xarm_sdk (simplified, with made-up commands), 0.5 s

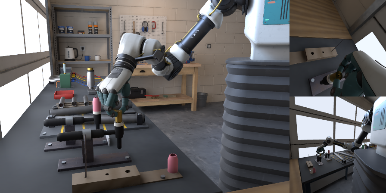R 471 -418 130, 0 1 -100, 99 -14 0, 6, tips 17 31 106, 18 61 108, 7 44 64, -10 41 57, -22 41 51. Base. Camera 1029 -102 320, -90 -38 -20, -39 92 0
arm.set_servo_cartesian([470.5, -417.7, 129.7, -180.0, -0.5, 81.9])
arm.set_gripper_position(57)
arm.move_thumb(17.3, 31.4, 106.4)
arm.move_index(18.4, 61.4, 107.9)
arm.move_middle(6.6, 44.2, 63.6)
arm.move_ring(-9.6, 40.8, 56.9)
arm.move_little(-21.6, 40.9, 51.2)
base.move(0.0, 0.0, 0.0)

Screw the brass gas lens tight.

arm.set_servo_cartesian([467.6, -415.3, 129.2, -179.7, -0.3, 21.1])
arm.set_gripper_position(0)
arm.move_thumb(18.8, 40.4, 101.9)
arm.move_index(20.7, 49.8, 102.1)
arm.move_middle(6.6, 44.9, 62.9)
arm.move_ring(-10.6, 43.3, 55.6)
arm.move_little(-21.2, 40.7, 51.1)
base.move(-0.1, 0.1, 0.0)
